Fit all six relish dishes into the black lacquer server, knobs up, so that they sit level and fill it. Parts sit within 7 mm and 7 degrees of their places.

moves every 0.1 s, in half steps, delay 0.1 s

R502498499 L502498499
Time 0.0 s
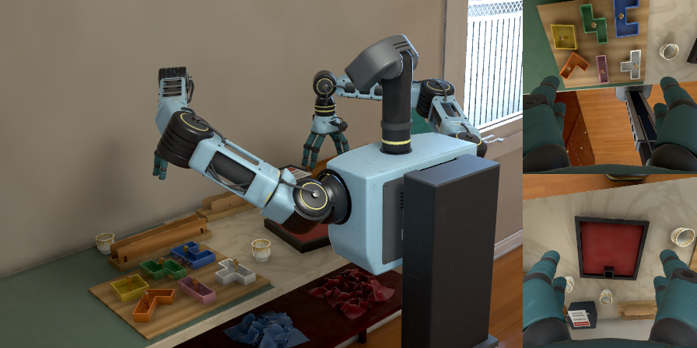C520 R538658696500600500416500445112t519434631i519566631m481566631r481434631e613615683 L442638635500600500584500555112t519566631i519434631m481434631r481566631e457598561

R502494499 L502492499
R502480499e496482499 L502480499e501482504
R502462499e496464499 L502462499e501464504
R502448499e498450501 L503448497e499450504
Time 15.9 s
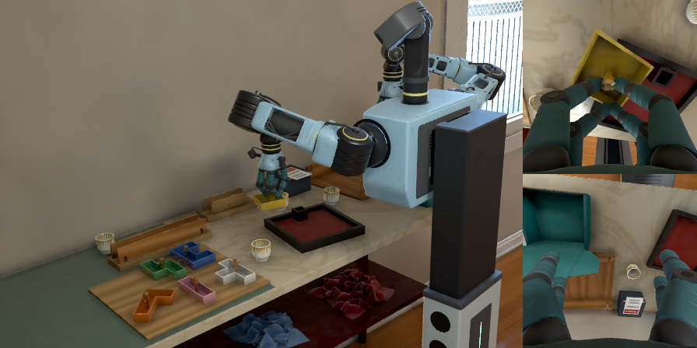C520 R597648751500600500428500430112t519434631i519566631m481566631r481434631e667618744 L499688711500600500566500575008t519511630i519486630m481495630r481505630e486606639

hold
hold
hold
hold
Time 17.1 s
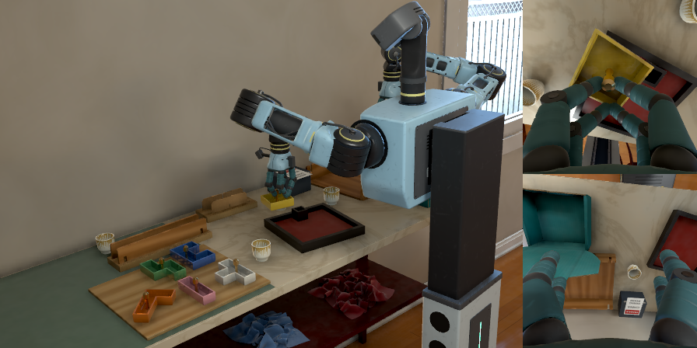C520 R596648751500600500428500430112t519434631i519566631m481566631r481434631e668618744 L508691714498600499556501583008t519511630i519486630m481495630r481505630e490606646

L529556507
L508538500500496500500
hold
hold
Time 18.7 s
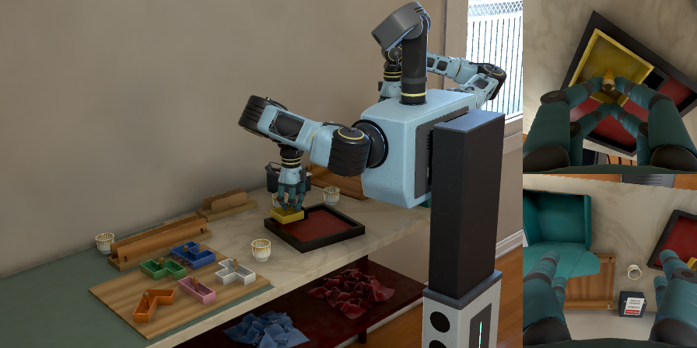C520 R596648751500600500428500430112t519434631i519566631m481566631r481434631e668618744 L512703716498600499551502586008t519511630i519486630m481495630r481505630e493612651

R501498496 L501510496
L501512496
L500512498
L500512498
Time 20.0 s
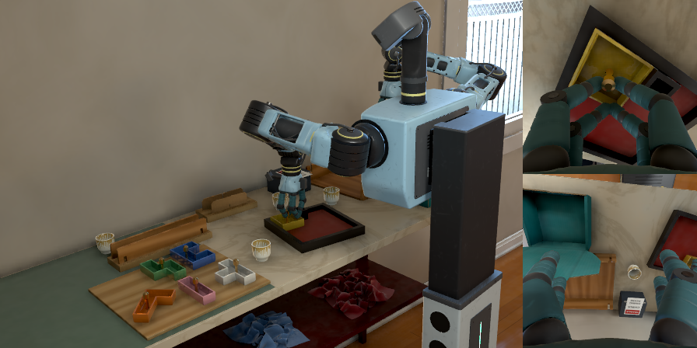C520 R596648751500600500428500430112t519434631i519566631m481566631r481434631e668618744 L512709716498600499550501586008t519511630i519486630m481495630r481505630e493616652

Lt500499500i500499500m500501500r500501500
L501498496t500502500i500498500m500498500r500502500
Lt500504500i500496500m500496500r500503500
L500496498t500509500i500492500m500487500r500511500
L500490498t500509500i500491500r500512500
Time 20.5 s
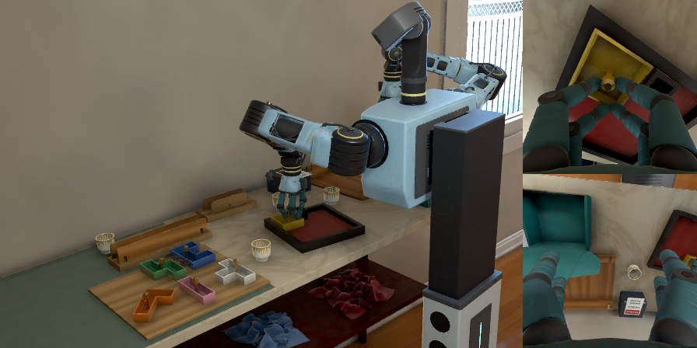C520 R596648751500600500428500430112t519434631i519566631m481566631r481434631e668618744 L512709715498600499550502586016t519514630i519482631m481492630r481509630e493616652

L500474498t500504500i500497500m500490500
L495456495500496500500i500502500m500495500
L474444481500476500500
L447442466500452498500e475458459
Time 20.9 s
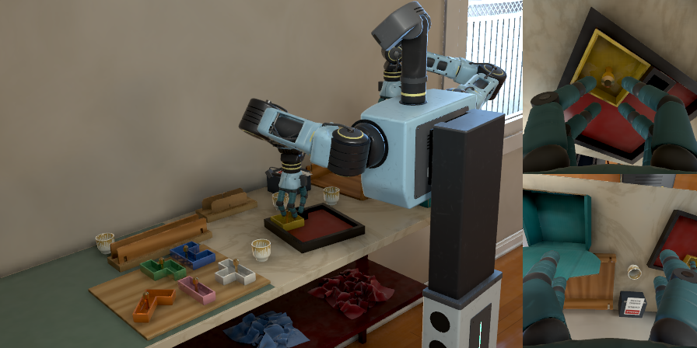C520 R596648751500600500428500430112t519434631i519566631m481566631r481434631e668618744 L512704715498600500549501587026t519520630i519478631m481480631r481519631e492612650

L420456449500426498500
L402472440499410498500
L394486436498402500500e458498430
L390494435498398500500e458510428
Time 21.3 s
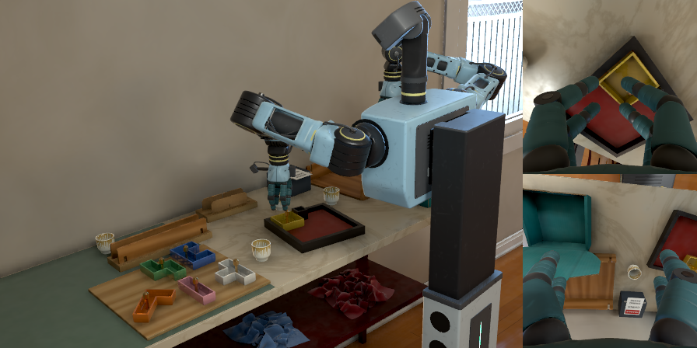C520 R596648751500600500428500430112t519434631i519566631m481566631r481434631e668618744 L498697708499600499509501600024t519520630i519480631m481480631r481520631e486607639

L391498433500398500500e457522423
L391500433500396500500e463522425
L391500431500398502500e467528426
L389500433500398502500
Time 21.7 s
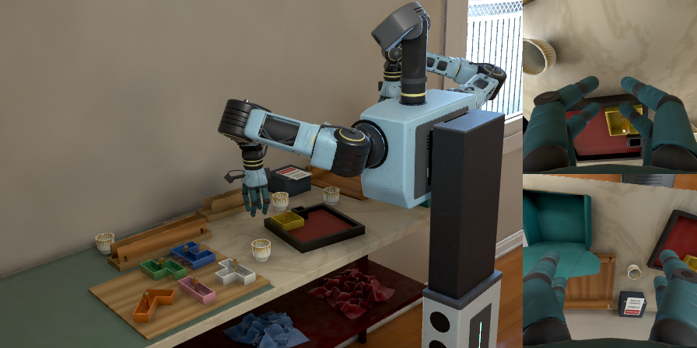C520 R596648751500600500428500430112t519434631i519566631m481566631r481434631e668618744 L480697697501600499451501587024t519520630i519480631m481480631r481520631e479610626

L389500433500398502500
L391500433500396500500e485524447
L391500433500396502500e487526451
L391500433500398502500e491520461
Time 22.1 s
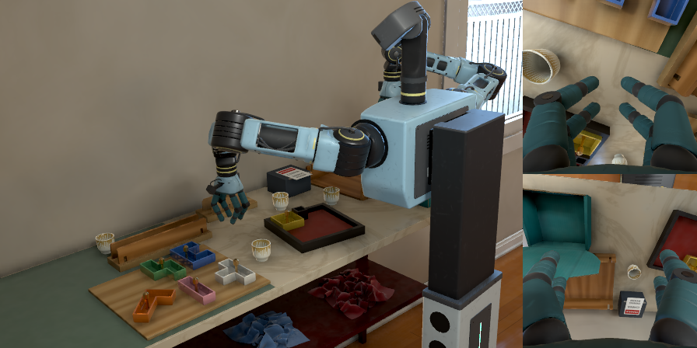C520 R596648750500600500428500430112t519434631i519566631m481566631r481434631e668618744 L463697687501600500413501550024t519520630i519480631m481480631r481520631e477613618

L393500434500400502500
L396498437500402502500
L406498441500410502500
L418498450500422502500
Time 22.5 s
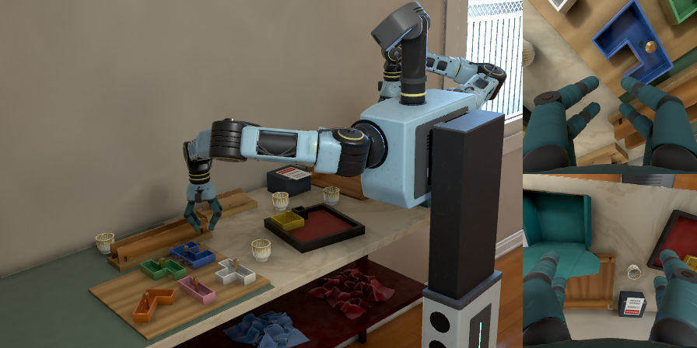C520 R596648750500600500428500430112t519434631i519566631m481566631r481434631e668619744 L445697676501600500400501492024t519520630i519480631m481480631r481520631e475616611

L436500461500440502500e499520496
L455500472500456502500e498520500
L475500483500474502500
L490498491
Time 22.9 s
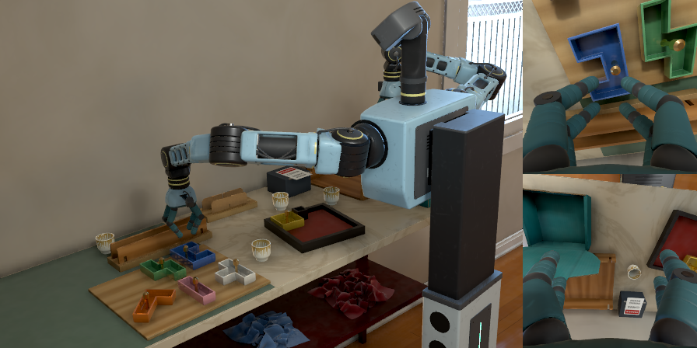C520 R596648750500600500428500430112t519434631i519566631m481566631r481434631e668619744 L432697669501600500412501452024t519520630i519480631m481480631r481520631e475619610

hold
L500498498500500500500
hold
hold
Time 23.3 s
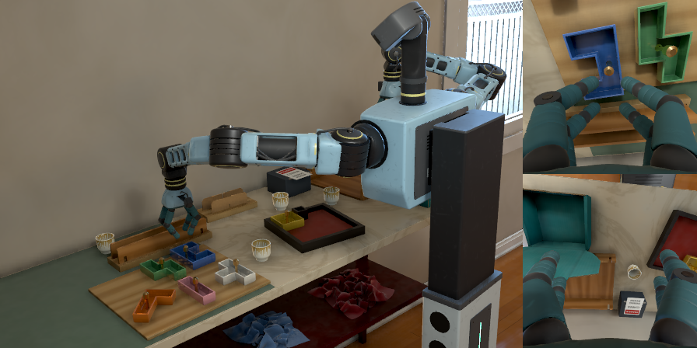C520 R596648750500600500428500430112t519434631i519566631m481566631r481434631e668619744 L431697668500600500414500449024t519520630i519480631m481480631r481520631e475619610

hold
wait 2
L504498499
hold
hold
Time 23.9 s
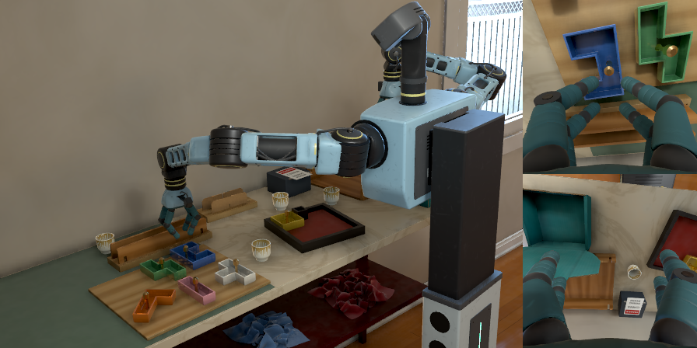C520 R596648750500600500428500430112t519434631i519566631m481566631r481434631e668619744 L431697668500600500414500449024t519520630i519480631m481480631r481520631e475619610

hold
L502512499
L502528499
L502546499
L502554499501500502500t500496500i500504500m500504500r500496500
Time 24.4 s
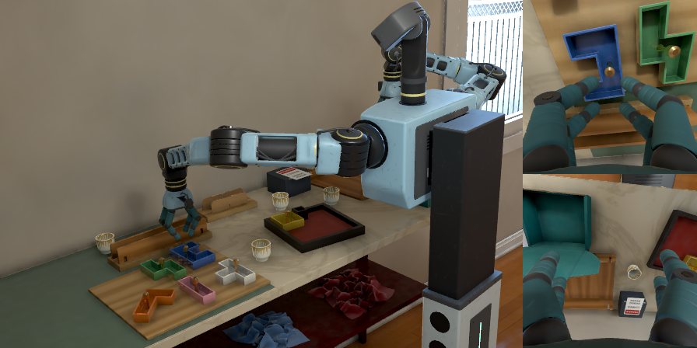C520 R596648750500600500428500430112t519434631i519566631m481566631r481434631e668619744 L431699668501600500414500449024t519520630i519480631m481480631r481520631e475620610

L502550499
L502540499i500504500m500504500
L503524497t500496500i500504500m500504500r500496500
L500512498i500504500m500504500
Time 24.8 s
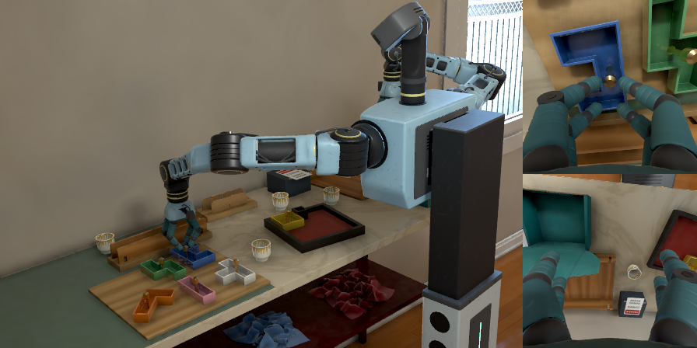C520 R596648750500600500428500430112t519434631i519566631m481566631r481434631e668619744 L431708668500600500414500449016t519516630i519484631m481484631r481516631e475624612

L500504498t500496500i500504500m500504500r500496500
Lt500501500i500499500m500504500r500496500
Lm500504500
Lt500502500m500504500r500496500
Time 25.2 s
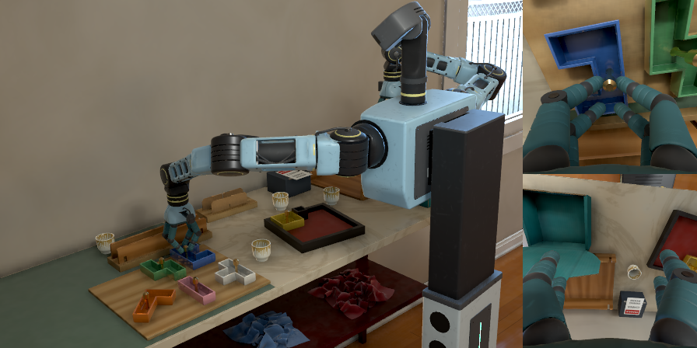C520 R596648750500600500428500430112t519434631i519566631m481566631r481434631e668619744 L431709668500600500414500449014t519515631i519485631m481488631r481512631e475625612

Lm500504500r500496500
Lm500504500r500496500
Lm500504500r500496500
Lm500504500r500496500
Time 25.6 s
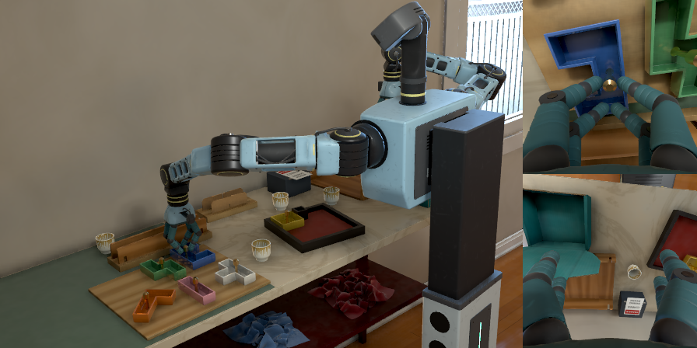C520 R596648750500600500428500430112t519434631i519566631m481566631r481434631e668619744 L431709668500600500414500449015t519516631i519484631m481492631r481508631e475625612

Lt500497499i500506498m500505498r500495498
Lt500488496i500518493m500517491r500484491
Lt500496501i500501501m500502500r500497500
Lt500497499i500506498m500508497r500492497
Lt500490495i500518492m500519489r500481490
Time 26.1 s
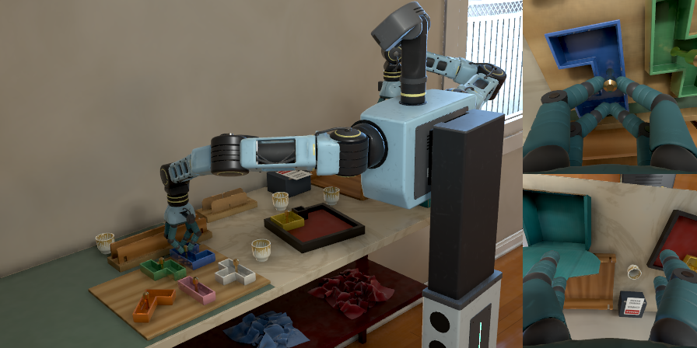C520 R596648750500600500428500430112t519434631i519566631m481566631r481434631e668619744 L431709668500600500414500449011t519513631i519487630m481494631r481506631e475625612

Lt500482490i500529483m500530480r500471480
L500494498i500529483m500530480r500471480
L501480496t500482491m500530480r500471480
L503458497
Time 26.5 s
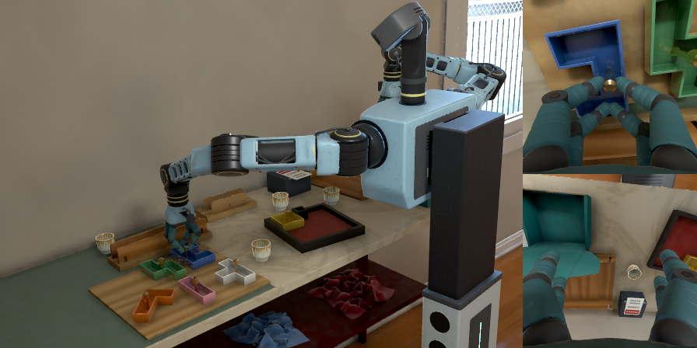C520 R596648750500600500428500430112t519434631i519566631m481566631r481434631e668619744 L431709668500600500414500449009t519512630i519488630m481495631r481505630e475624612

L503434497
L502410499
L502406500
L500418498
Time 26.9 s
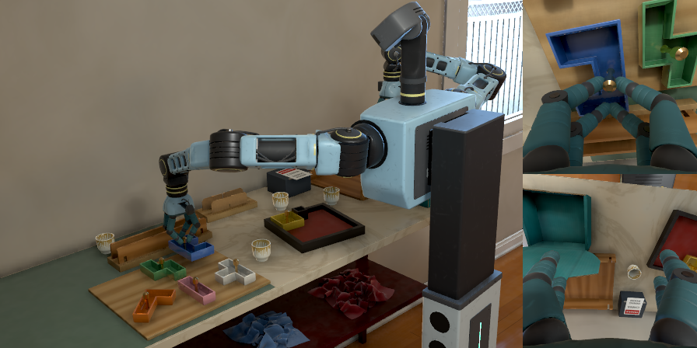C520 R596648750500600500428500430112t519434631i519566631m481566631r481434631e668619744 L431700668499600500414500449008t519512630i519487630m481495631r481505630e475620609

L502444499
L500470498
hold
hold
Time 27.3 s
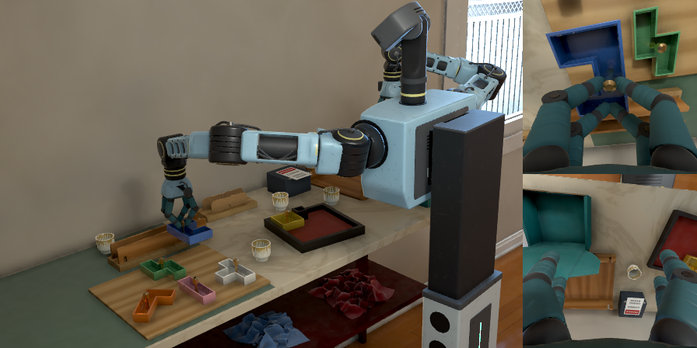C520 R596648750500600500428500430112t519434631i519566631m481566631r481434631e668619744 L431689668499600500414500449008t519512630i519487630m481495631r481505630e475616607

hold
hold
L519496507500514498500
L537496516500530498500
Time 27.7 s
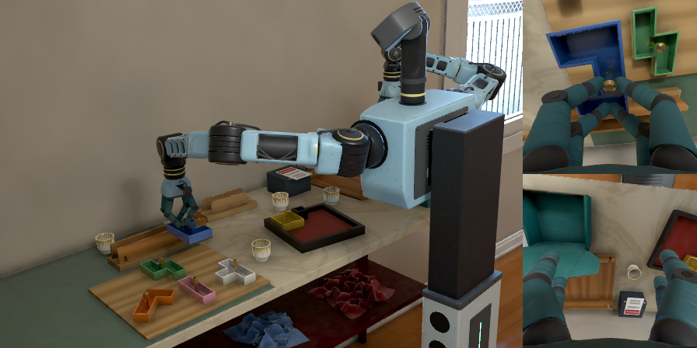C520 R596648750500600500428500430112t519434631i519566631m481566631r481434631e668619744 L431689668500600500413500450008t519512630i519487630m481495631r481505630e475616607

L564496531500554498500
L586498542500572500500e500490506
L606496554500588498500e503486513
L617498558500598498500e503486521
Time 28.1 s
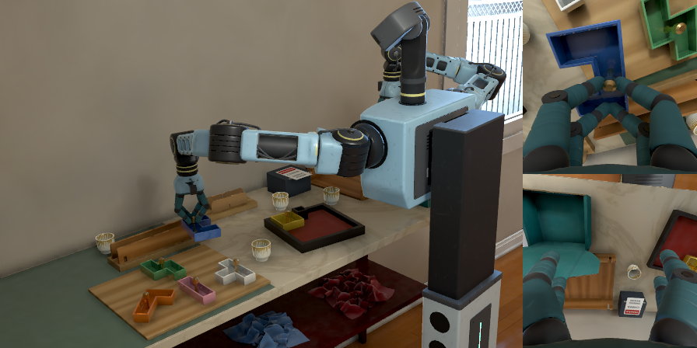C520 R596648750500600500428500430112t519434631i519566631m481566631r481434631e668619744 L441689674500600500402500479008t519512630i519487630m481495631r481505630e475615607

L623498560501604496500
L623496560501604496500
L623496560501604496500
L623498560500604498500
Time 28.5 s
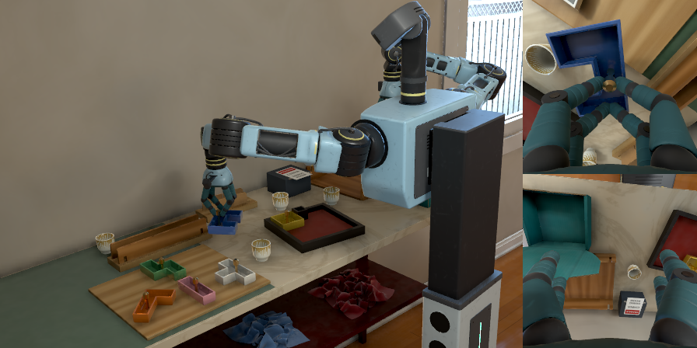C520 R596648751500600500428500430112t519434631i519566631m481566631r481434631e668618744 L462689684501600500408501538008t519512630i519487630m481495631r481505630e476613611

L623498562500606498500
L623498560500606498500e515496570
L623498560501604496500e520498577
L623496560501604496500e525498581
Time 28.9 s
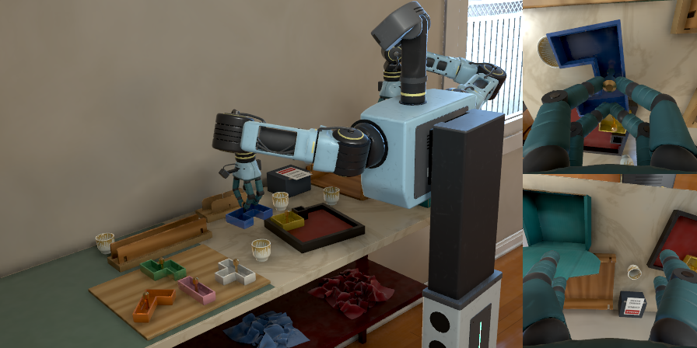C520 R596648751500600500428500430112t519434631i519566631m481566631r481434631e668618744 L482689695502600499447502585008t519512630i519487630m481495631r481505630e477613620

L623496560500604498500
L621498559500604498500
L621498559500604498500
L623498562500604498500
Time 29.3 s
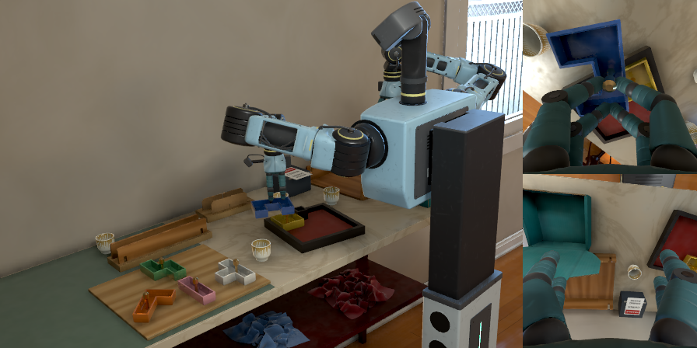C520 R596648751500600500428500430112t519434631i519566631m481566631r481434631e668619744 L505689707501600497514503599008t519512630i519487630m481495631r481505630e483613638

L623498562500604500500
L623500560500604500500
L621502559500604500500
L616508556500600498500
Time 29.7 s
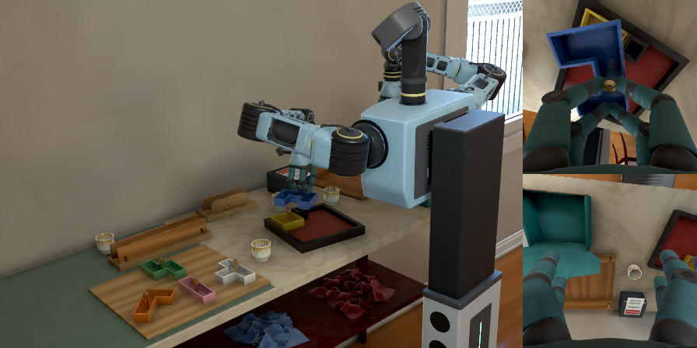C520 R596648751500600500428500430112t519434631i519566631m481566631r481434631e668619744 L524689717500600496563504578008t519512630i519487630m481495631r481505630e491615649

L601520548502588499500
L581534537502570499500
L550544523502544500500t500483492i500529482
L523546508
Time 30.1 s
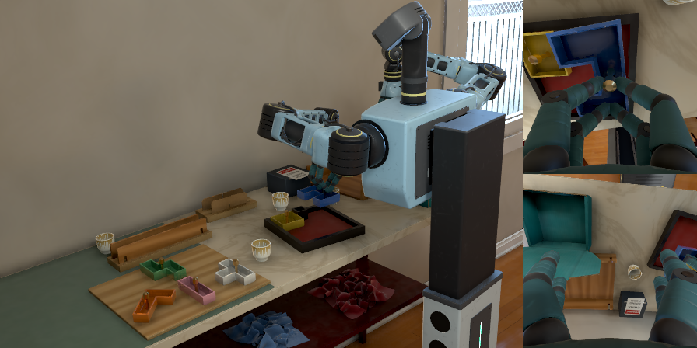C520 R596648751500600500428500430112t519434631i519566631m481566631r481434631e668619744 L540693725498600496592503538008t519512630i519487630m481495631r481505630e503619661

L504532501502506500500
hold
L497504497
hold
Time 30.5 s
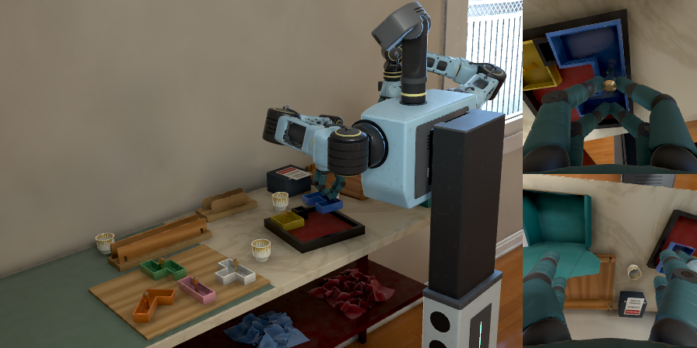C520 R596648751500600500428500430112t519434631i519566631m481566631r481434631e667618744 L542698726498600496594503533008t519512630i519488630m481495631r481505630e506623664

hold
hold
hold
L499498496
L497498495
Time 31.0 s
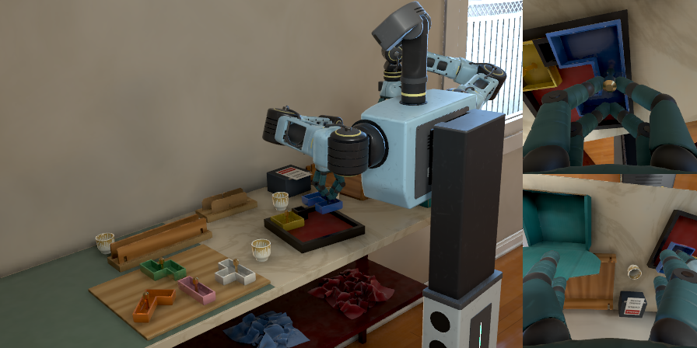C520 R596648751500600500428500430112t519434631i519566631m481566631r481434631e668619744 L542698726498600497594503533008t519512630i519488630m481495631r481505630e506623664

hold
hold
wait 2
L503500495501500502500
L504504493
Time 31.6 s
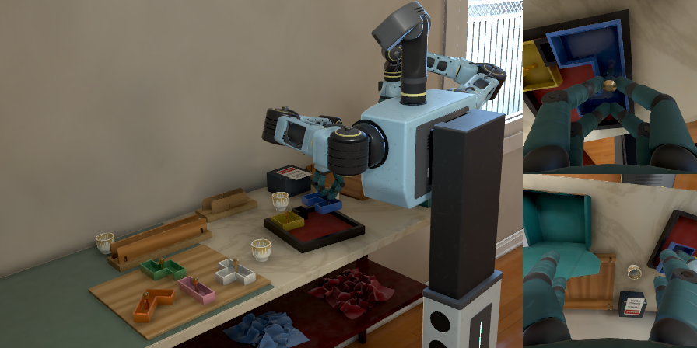C520 R596648751500600500428500430112t519434631i519566631m481566631r481434631e668619744 L542698726498600497594503533008t519512630i519488630m481495631r481505630e506623663

L504508493
L503512495
L501512496
L501512496
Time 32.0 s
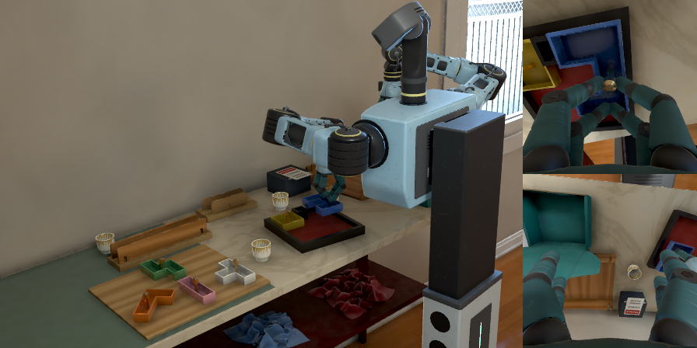C520 R596648751500600500428500430112t519434631i519566631m481566631r481434631e668619744 L542701726497600497594504533008t519512630i519488630m481495631r481505630e506624664

L499512498
L501512496
L499512498
L501512496
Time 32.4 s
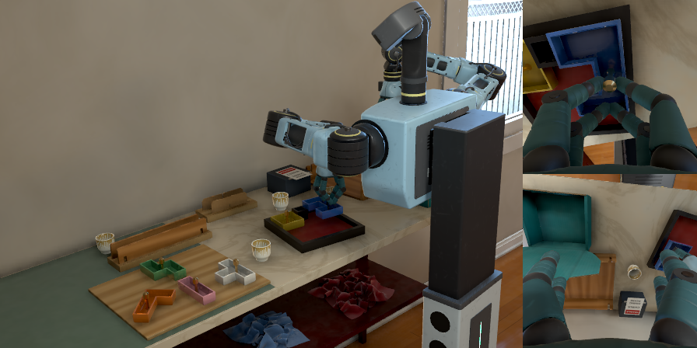C520 R596648751500600500428500430112t519434631i519566631m481566631r481434631e668619744 L542703726497600497594504533008t519512630i519488630m481495631r481505630e507625664

L499512498
L501512496
L500510498
L501510496
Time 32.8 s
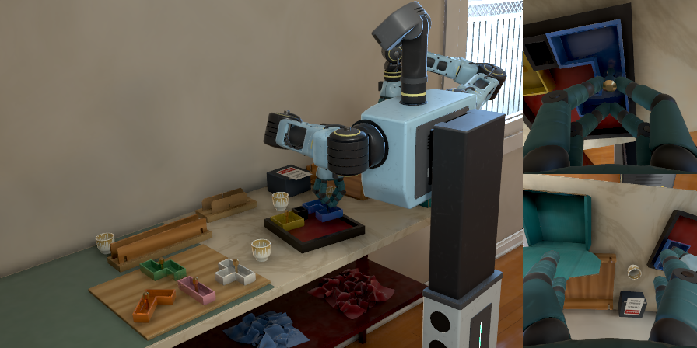C520 R596648751500600500428500430112t519434631i519566631m481566631r481434631e668619744 L542705726497600497594504533008t519512630i519488630m481495631r481505630e507626664

L500510498
L499512496
L499512496
L499512496
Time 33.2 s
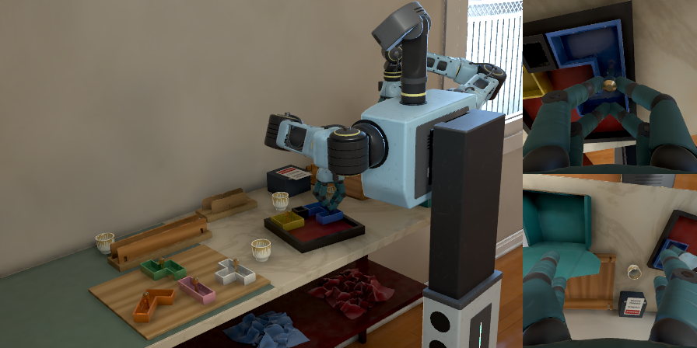C520 R596648751500600500428500430112t519434631i519566631m481566631r481434631e668619744 L542708726497600497594504533008t519512630i519488630m481495631r481505630e507628664

hold
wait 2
L502498499t500488495i500523488m500523486r500477487
Lt500496498i500508496m500508496r500492496
Lt500501500i500499500m500499500r500501500
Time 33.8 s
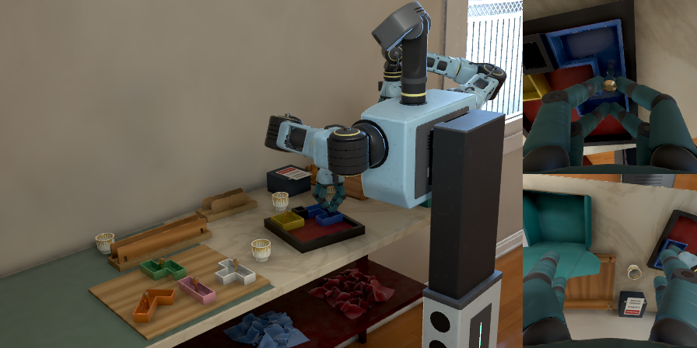C520 R596648751500600500428500430112t519434631i519566631m481566631r481434631e668619744 L542709726497600497594504533009t519512630i519487630m481495631r481505631e508628664

L500496498t500503500i500497500m500497500r500503500
Lt500505500i500496500m500495500r500505500
L499490496t500509501i500492500m500487500r500512500
L499474496t500506501r500512500
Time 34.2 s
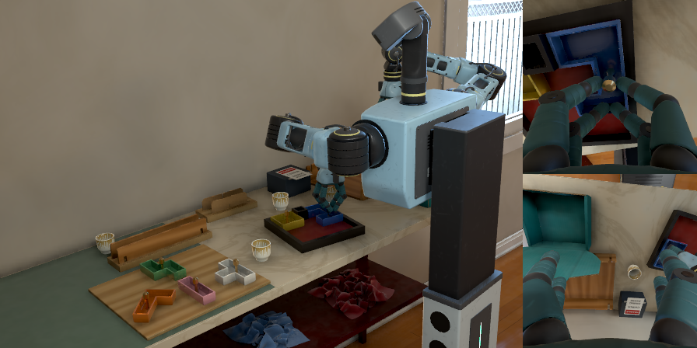C520 R596648751500600500428500430112t519434631i519566631m481566631r481434631e668619744 L542708726497600497594504533018t519517630i519483630m481491631r481510631e508628664

L494456492500498500500t500502501i500498501m500491500
Re502500500 L469444478502482500500e468458480
L436442459502462500500i500501500
L400456438500440500500
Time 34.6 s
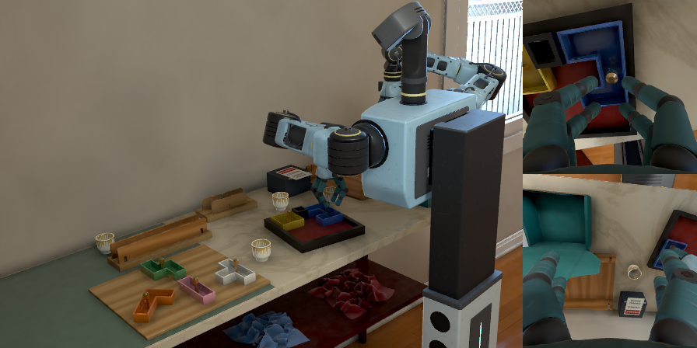C520 R596648751500600500428500430112t519434631i519566631m481566631r481434631e668618744 L540701724497600498592504538025t519521631i519479631m481480631r481520631e503622661

L378472426500426498500
L366486419500418498500
L362494416500416500500
L363496414500416500500
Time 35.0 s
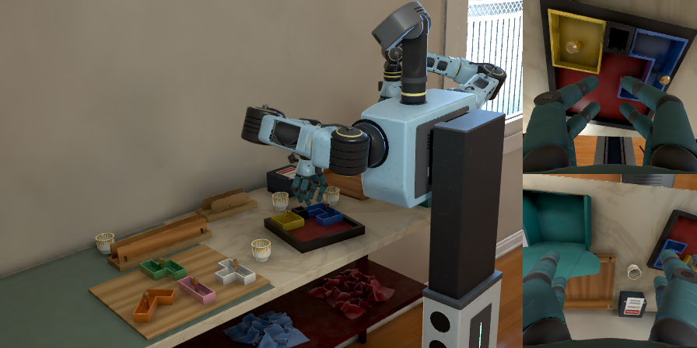C520 R596648751500600500428500430112t519434631i519566631m481566631r481434631e668618744 L523697714499600498573502568025t519521631i519479631m481480631r481520631e491618650

L365498414500416500500
L363500414500416500500
L362500416500416500500e462494398
L362500416500416500500e471496402
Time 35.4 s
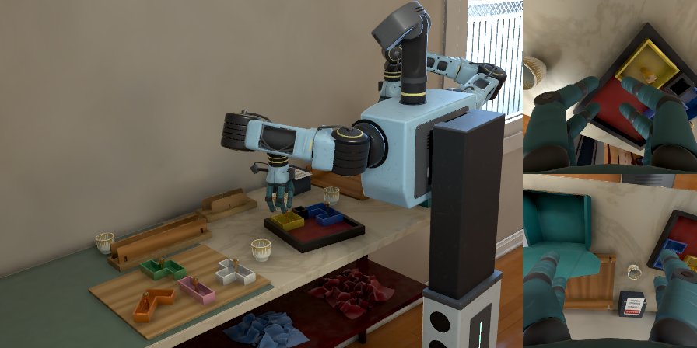C520 R596648751500600500428500430112t519434631i519566631m481566631r481434631e668619744 L500696701500600498533501595025t519521631i519479631m481480631r481520631e480617631

L362500416500416500500e479496410
L362500416500416502500
L364500416500416502500
L365500414500416502500
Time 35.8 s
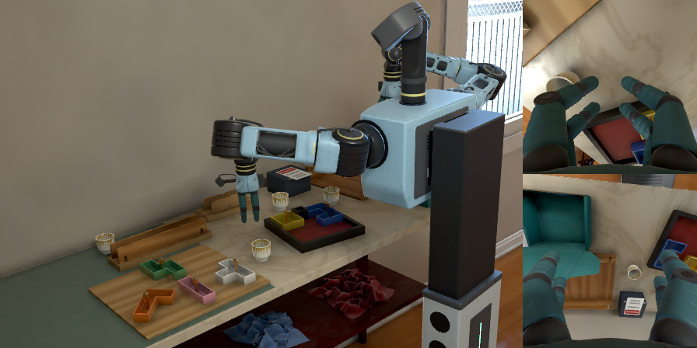C520 R596648751500600500428500430112t519434631i519566631m481566631r481434631e668619744 L477696687501600499484501599025t519521631i519479631m481480631r481520631e476616615

L364500416500416502500
L364500416500418502500
L366500419500418502500
L366498419500418502500
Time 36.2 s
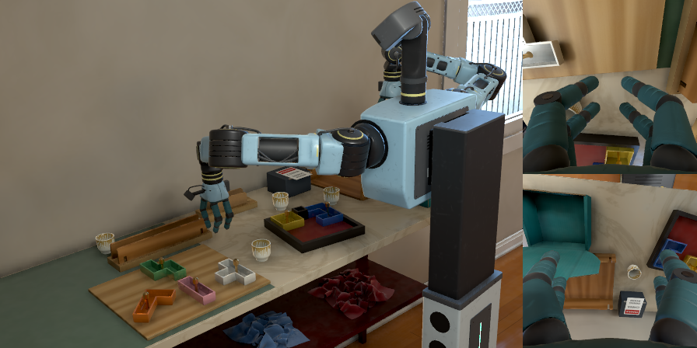C520 R596648750500600500428500430112t519434631i519566631m481566631r481434631e668619744 L451697671501600500434501576025t519521631i519479631m481480631r481520631e475619601

L372498420500420502500
L382498427499426504500e499506506
L398498437499436504500
L421500451499450504500
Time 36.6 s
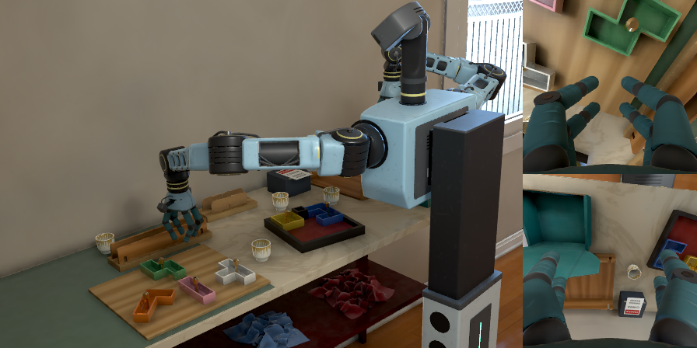C520 R596648750500600500428500430112t519434631i519566631m481566631r481434631e668619744 L431696659501600501410501543025t519521631i519479631m481480631r481520631e475620600

L443500465500464502500
L468500480500480502500
hold
hold
